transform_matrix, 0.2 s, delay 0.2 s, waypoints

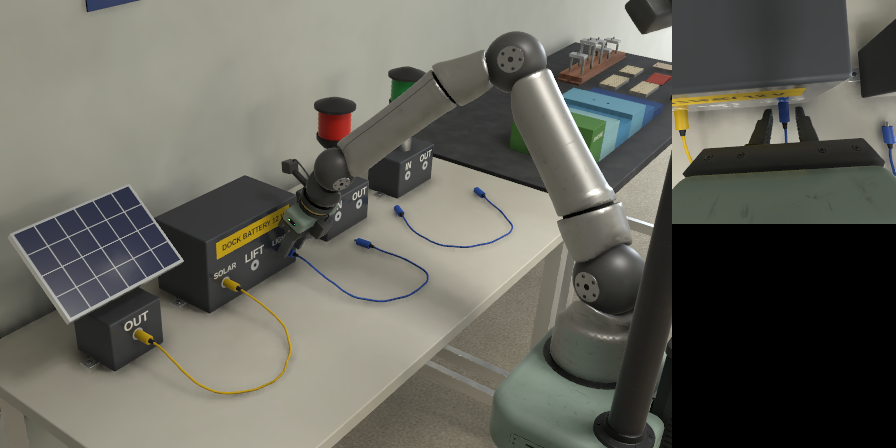R 634 81 65, 46 -1 -89, -2 -100 0, 32. Camera -276 1196 900, 51 -71 -48, -80 -60 3
matrix: 0.887 -0.017 0.462 0.634 -0.015 -1.000 -0.008 0.081 0.462 0.001 -0.887 0.065; gripper: 0.032

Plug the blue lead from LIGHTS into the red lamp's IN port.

matrix: 0.887 -0.020 0.462 0.602 -0.016 -1.000 -0.012 0.042 0.462 0.003 -0.887 0.098; gripper: 0.038
